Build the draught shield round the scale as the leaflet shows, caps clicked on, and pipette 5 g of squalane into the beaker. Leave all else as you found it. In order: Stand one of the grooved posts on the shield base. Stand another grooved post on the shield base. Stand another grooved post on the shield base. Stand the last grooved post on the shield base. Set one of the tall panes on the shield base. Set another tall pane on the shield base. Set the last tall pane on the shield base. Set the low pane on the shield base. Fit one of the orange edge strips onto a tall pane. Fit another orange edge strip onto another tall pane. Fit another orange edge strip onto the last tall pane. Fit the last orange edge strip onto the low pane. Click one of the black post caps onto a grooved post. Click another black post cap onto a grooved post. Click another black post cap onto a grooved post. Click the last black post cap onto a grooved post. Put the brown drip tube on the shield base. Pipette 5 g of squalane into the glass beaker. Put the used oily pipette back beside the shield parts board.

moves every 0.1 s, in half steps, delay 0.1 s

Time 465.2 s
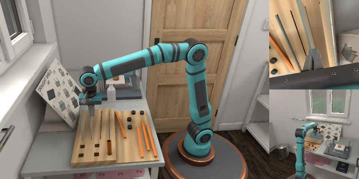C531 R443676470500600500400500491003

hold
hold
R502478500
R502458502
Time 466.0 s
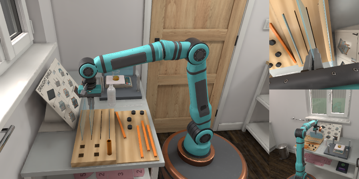C531 R443664473500600500400500492003

R503434601
R503436607
R503436607
R503438607
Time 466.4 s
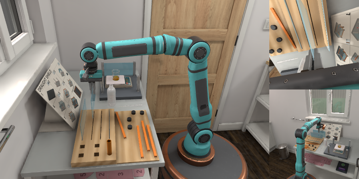C531 R443651491500600500400500491003

R503438607
R503438607
R503440607
R503446609
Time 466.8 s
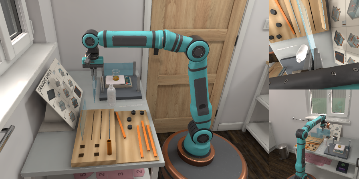C531 R443640511500600500400500491003

R502462615
R504480619
R504492621
R504496621
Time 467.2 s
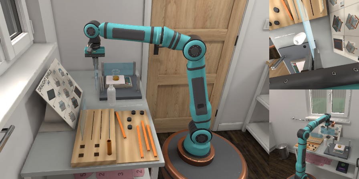C531 R443635535500600500400500491003

R504498623
R504498623
R504498623
R504496621
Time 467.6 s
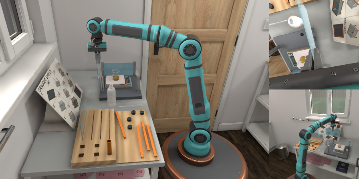C531 R443635554500600500400500491003

R504498621
R502498619
R502500613
R503502601
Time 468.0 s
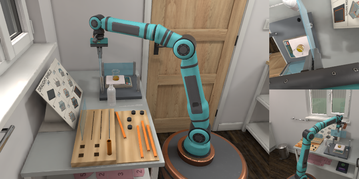C531 R443635579500600500400500491003

R502512570
R503518538
R501516512
hold
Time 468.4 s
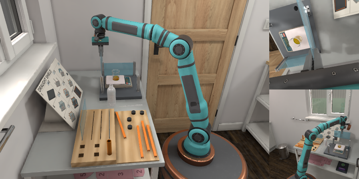C531 R443638589500600500400500491003

hold
hold
hold
hold
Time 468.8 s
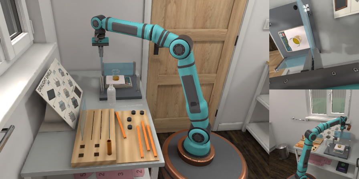C531 R443638589500600500400500491003

hold
R502498496
hold
hold
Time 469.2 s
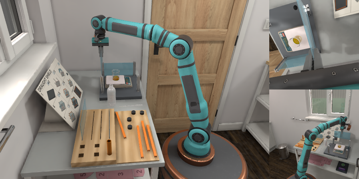C531 R443638589500600500400500491003

hold
hold
R502500498
R502504496
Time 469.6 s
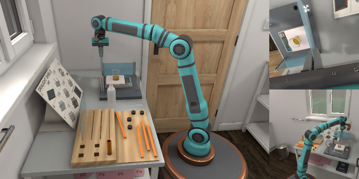C531 R443638589500600500400500491003

R502508496
R500508498
R500508498
R502510500
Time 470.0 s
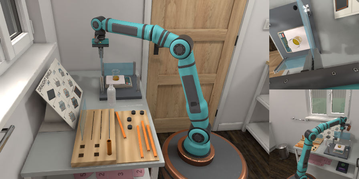C531 R443640589500600500400500491003

R502510498
R502508498
R502508498
R502508498
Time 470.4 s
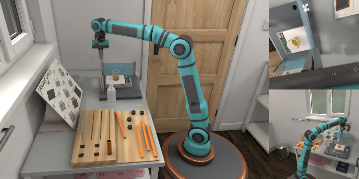C531 R443643589500600500400500491003

hold
hold
hold
R502516500
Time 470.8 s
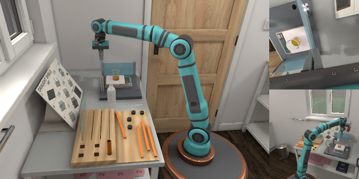C531 R443644589500600500400500491003

R502536500
R502556500
R502564498
R502568498
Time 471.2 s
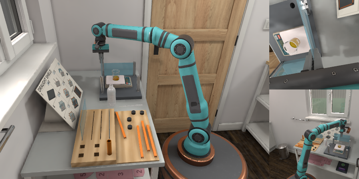C531 R443653589500600500400500491003

R502570498
R502568498
R502564498
R502550498
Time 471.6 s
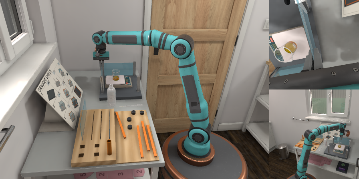C531 R443665589500600500400500491003

R502536498
R502520498
R502512500
hold
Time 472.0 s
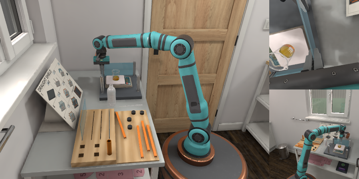C531 R444672589500600500400500491003

hold
R502498498
hold
hold
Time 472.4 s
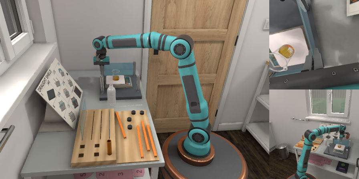C531 R444672589500600500400500491003

R500498498500500500518
hold
hold
hold
